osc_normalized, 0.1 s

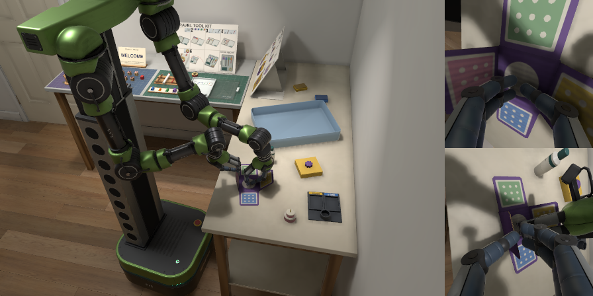R 442 39 895, 46 38 -80, 82 15 55, 2, tips 0 -8 144, 12 11 146, -12 11 146. L 508 56 821, -39 -22 -89, 82 35 -45, 4, tips 0 10 145, 12 -11 147, -12 -11 147. Base. Camera 842 -976 1999, -30 68 -67, 93 36 -6

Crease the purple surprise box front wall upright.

[-0.057, -0.019, -0.021, 0.000, 0.000, 0.000, 0.93, 0.000, 0.000, 0.000, 0.000, 0.000, 0.000, 0.000, 0.000, 0.000, -0.004, -0.001, 0.021, 0.000, 0.000, 0.000, 0.73, 0.000, 0.000, 0.000, 0.000, 0.000, 0.000, 0.000, 0.000, 0.000, 0.000, 0.000, 0.000]
